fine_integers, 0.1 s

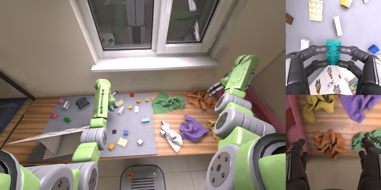R 566 -581 273, 0 0 -100, 0 100 0, 126, tips 18 -74 147, 18 74 147, -18 74 147, -18 -74 147. L 569 212 142, 1 0 -100, -73 -68 -1, 19, tips 18 18 131, 18 -18 131, -18 -18 131, -18 17 131. Base. Camera 109 -9 873, 61 -3 -79, -5 -100 0
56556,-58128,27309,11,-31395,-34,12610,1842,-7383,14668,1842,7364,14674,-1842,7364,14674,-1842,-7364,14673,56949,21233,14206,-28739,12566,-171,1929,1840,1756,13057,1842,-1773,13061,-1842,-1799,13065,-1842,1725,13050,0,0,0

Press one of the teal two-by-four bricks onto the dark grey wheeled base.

56536,-58150,27325,0,-31392,-21,12610,1842,-7381,14668,1842,7362,14674,-1842,7362,14674,-1842,-7362,14674,56954,21203,14223,-28731,12576,-174,449,1842,1167,12764,1842,-881,12661,-1842,-897,12658,-1842,841,12649,1910,5046,5
